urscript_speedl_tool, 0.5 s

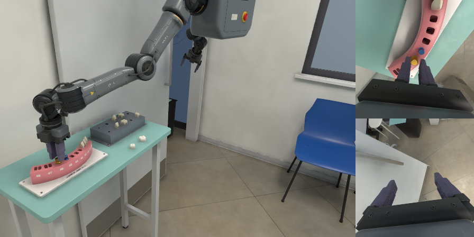R 99 404 1714, -26 84 48, 93 35 -10, 94. L -403 525 760, 0 100 0, 96 0 -26, 24. Base. Camera 618, 2 42 91, 100 -6 0

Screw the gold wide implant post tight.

speedl(in_tool([0.000, 0.000, 0.000, 0.00, 0.00, 0.00]), a=5) # right
rq_move(0) # right
speedl(in_tool([0.000, -0.001, -0.001, -0.01, -0.01, -2.17]), a=5) # left
rq_move(191) # left
set_base([0.000, 0.000, 0.000])
